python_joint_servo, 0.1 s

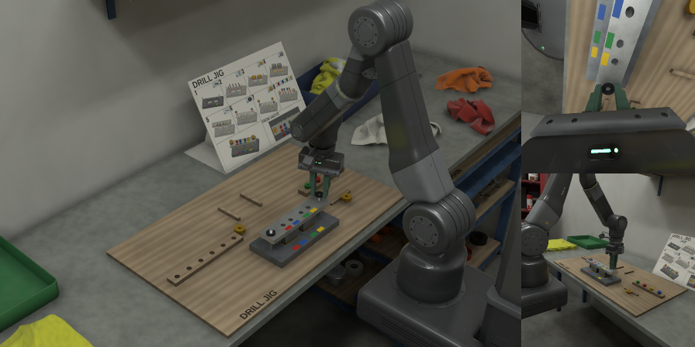R joints 3 34 107 0 39 -113, 447 -85 110, 0 0 -100, 94 35 0, 22. Torso joints 481. Base. Camera -458 1136 1163, 56 -62 -55, -74 -68 0
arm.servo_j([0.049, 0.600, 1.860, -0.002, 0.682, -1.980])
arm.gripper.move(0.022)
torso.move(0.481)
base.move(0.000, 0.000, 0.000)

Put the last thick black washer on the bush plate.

arm.servo_j([0.051, 0.612, 1.863, -0.002, 0.666, -1.982])
arm.gripper.move(0.000)
